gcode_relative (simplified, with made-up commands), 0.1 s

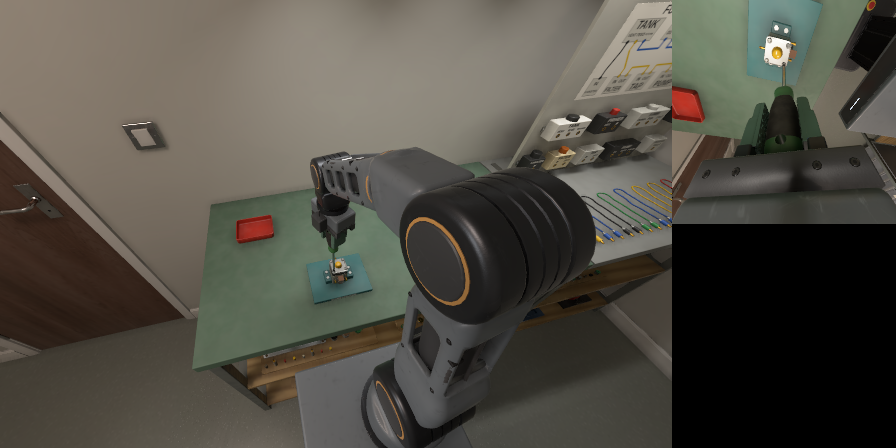R 411 47 234, 0 0 -100, -92 -39 0, 31. Base. Head -15 47. Camera 16 146 715, 66 -18 -73, -26 -97 0

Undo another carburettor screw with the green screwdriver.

G91 G1 X-0.4 Y-0.3 Z0.1 A0.2 B0.2 C12.8 S23.2
